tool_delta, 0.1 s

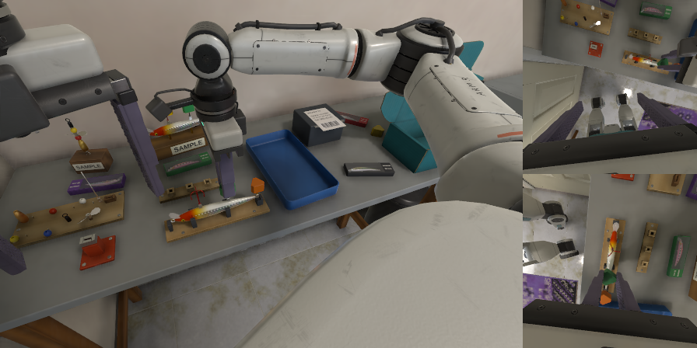R -72 363 359, 0 100 0, -36 0 93, 28. L -179 210 162, 0 100 0, 72 0 69, 128. Base. Camera 1295, 0 68 73, 100 0 0

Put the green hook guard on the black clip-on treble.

R500500502500500500517 L500500500 B500500500
